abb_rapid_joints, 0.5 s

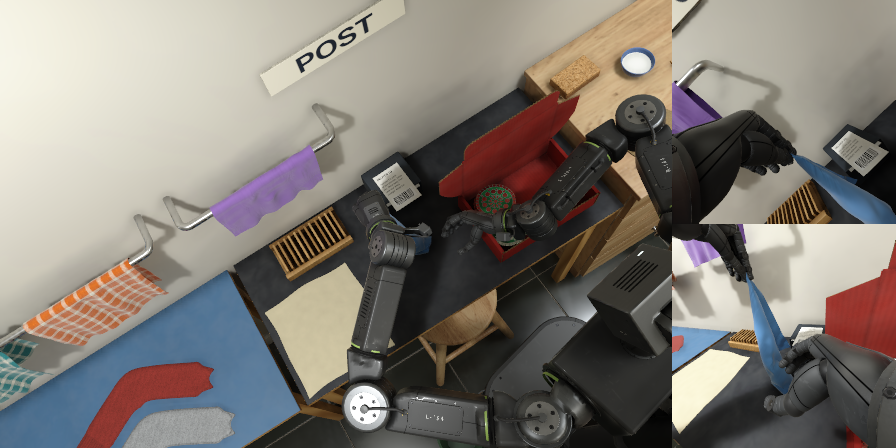R joints 82 41 -98 132 20 -57 139, 455 29 157, 10 76 -64, 99 -14 0, 41, tips 13 13 104, 17 66 105, 3 66 105, -11 67 102, -23 68 92. L joints 84 45 -69 107 -127 64 -135, 605 114 276, 32 -12 -94, -88 32 -34, 0, tips 11 -39 105, 19 -43 106, 2 -41 106, -11 -38 102, -24 -40 92. Torso joints 657. Base. Camera 138 340 1502, 38 -10 -92, -67 -72 -19
T_ROB_R: MoveAbsJ [82.1,40.7,-98.2,131.7,19.8,-56.8,138.9], vmax, fine, tool0;
T_ROB_R: g_MoveTo 40.6;
T_ROB_R: Set_thumb [12.6,12.8,104.3];
T_ROB_R: Set_index [17.4,65.9,105.2];
T_ROB_R: Set_middle [3.5,66.0,105.3];
T_ROB_R: Set_ring [-10.8,66.6,101.8];
T_ROB_R: Set_little [-23.3,68.0,91.6];
T_ROB_L: MoveAbsJ [83.9,45.2,-68.8,107.3,-127.2,63.8,-135.4], vmax, fine, tool0;
T_ROB_L: g_MoveTo 0.0;
T_ROB_L: Set_thumb [10.8,-38.8,104.6];
T_ROB_L: Set_index [19.2,-43.2,105.9];
T_ROB_L: Set_middle [2.3,-40.9,106.2];
T_ROB_L: Set_ring [-10.8,-38.0,102.4];
T_ROB_L: Set_little [-23.5,-40.1,92.0];
Set_torso [657.2];
Set_base [0.0,0.0,0.0];

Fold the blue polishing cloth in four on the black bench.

T_ROB_R: g_MoveTo 40.5;
T_ROB_R: Set_thumb [12.5,12.6,104.3];
T_ROB_R: Set_index [17.9,66.1,105.4];
T_ROB_R: Set_middle [3.5,66.5,105.1];
T_ROB_R: Set_ring [-10.8,66.4,101.8];
T_ROB_R: Set_little [-23.2,68.3,91.6];
T_ROB_L: MoveAbsJ [82.0,44.6,-69.9,107.3,-130.2,63.0,-133.9], vmax, fine, tool0;
T_ROB_L: Set_thumb [15.4,-64.0,93.2];
T_ROB_L: Set_index [16.3,-26.4,98.8];
T_ROB_L: Set_middle [4.0,-33.9,102.5];
T_ROB_L: Set_ring [-10.7,-38.8,102.3];
T_ROB_L: Set_little [-23.4,-40.3,91.9];
